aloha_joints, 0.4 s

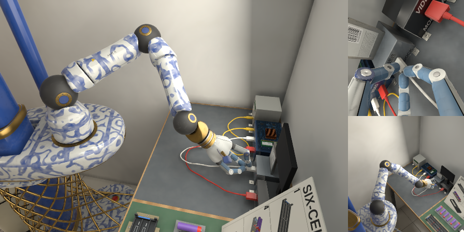R joints -31 69 -63 115 142 48 80, 635 -177 36, 73 -21 -65, -62 19 -76, 7, tips 0 -21 146, 7 0 142, -8 0 143. Torso joints 500. Base. Camera 392 -667 651, 4 79 -62, 100 -8 -4
[-0.535, 1.197, -1.099, 2.012, 2.487, 0.843, 1.391, 0.05, 0.000, -0.021, 0.146, 0.007, 0.000, 0.142, -0.008, 0.000, 0.143, 0.500, 0.000, 0.000, 0.000]

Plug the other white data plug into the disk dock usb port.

[-0.552, 1.179, -1.108, 2.050, 2.486, 0.855, 1.377, 0.48, 0.000, -0.037, 0.147, 0.039, 0.024, 0.147, -0.039, 0.024, 0.146, 0.500, 0.000, 0.000, 0.000]
